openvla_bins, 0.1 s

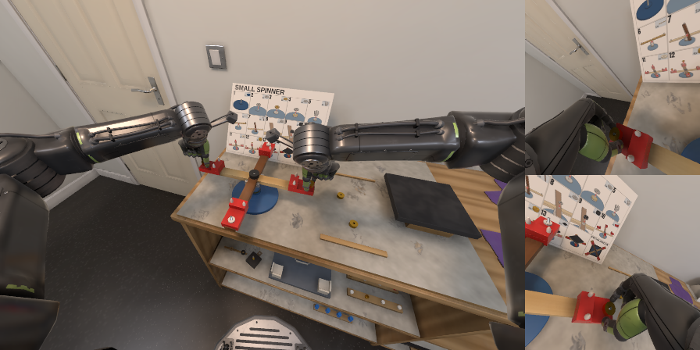R 143 23 523, 0 72 69, 63 -54 56, 17, tips 14 25 124, 15 70 125, 7 45 65, -10 42 58, -22 41 53. L -198 -48 600, 1 72 69, 54 58 -61, 11, tips 15 -29 125, 15 -65 126, 6 -43 74, -10 -40 66, -21 -40 59. Base. Head 3 44. Camera 511, 0 -72 -69

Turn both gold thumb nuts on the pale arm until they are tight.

127 128 128 128 104 104 53 128 128 128 128 128 128 128 128 130 128 129 130 128 128 128 128 128 128 128 148 147 0 128 124 127 128 127 127 128 128 128 128 128 128 128 128 128 128 128 128 128 128
